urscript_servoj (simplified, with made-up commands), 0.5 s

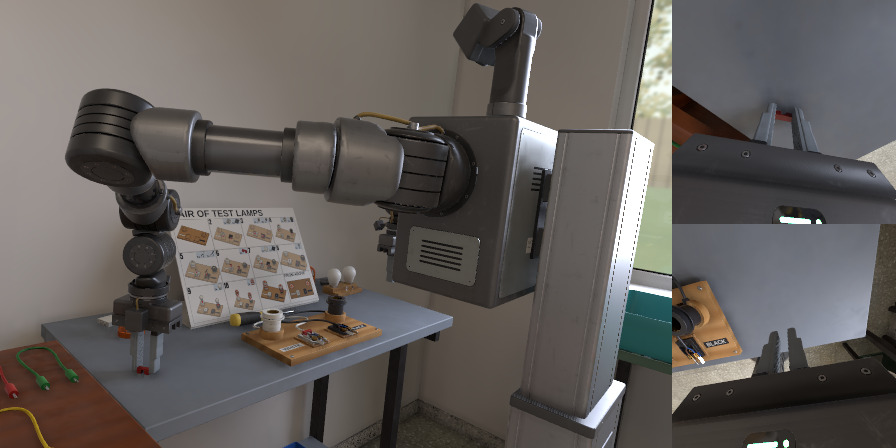R joints 111 35 -123 130 -63 0 1, 413 -247 116, 0 0 -100, -1 -100 0, 12. L joints 95 52 -122 99 -62 -1 -101, 485 414 16, 0 0 -100, -84 -54 0, 23. Torso joints 743. Base. Camera -284 787 403, 66 -74 -12, -73 -67 9
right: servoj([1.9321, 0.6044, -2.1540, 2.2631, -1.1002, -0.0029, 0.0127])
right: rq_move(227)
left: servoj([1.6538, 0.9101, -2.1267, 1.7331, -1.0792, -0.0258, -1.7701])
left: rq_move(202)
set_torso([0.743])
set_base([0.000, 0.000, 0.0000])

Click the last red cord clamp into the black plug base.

right: servoj([1.9317, 0.6055, -2.1544, 2.2612, -1.0998, -0.0022, 0.0099])
left: servoj([1.7598, 0.8847, -2.0464, 1.8964, -1.2199, 0.0084, -1.4495])
left: rq_move(255)
set_base([0.000, 0.000, -0.0003])
